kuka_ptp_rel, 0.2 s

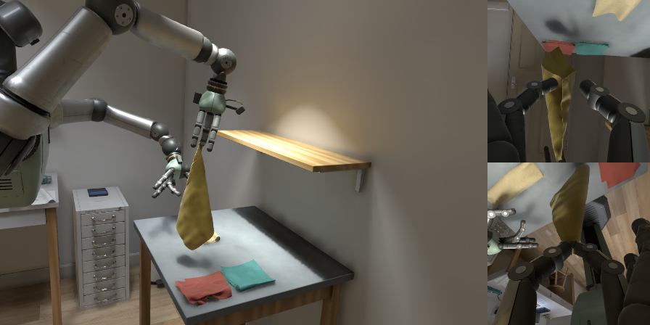R joints 146 -2 -148 76 -38 79 -76, 556 -50 386, -18 8 -98, -36 -93 0, 0, tips 0 -5 143, 23 78 145, 0 7 147, -23 78 145. L joints 92 59 -106 99 -30 39 -33, 551 132 166, 1 -85 -53, 100 2 -1, 26, tips 0 23 145, 23 -101 131, 0 -21 146, -23 -103 129. Torso joints 702. Base. Camera 227 -1034 560, 42 88 -22, 91 -41 7

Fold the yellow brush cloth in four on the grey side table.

R: PTP_REL {A1 -1.03, A2 -1.54, A3 1.19, A4 -2.14, A5 -8.25, A6 0.31, A7 -13.12}
L: PTP_REL {A1 -0.08, A2 -0.06, A3 -0.03, A4 -0.07, A5 0.06, A6 -0.02, A7 -0.05}
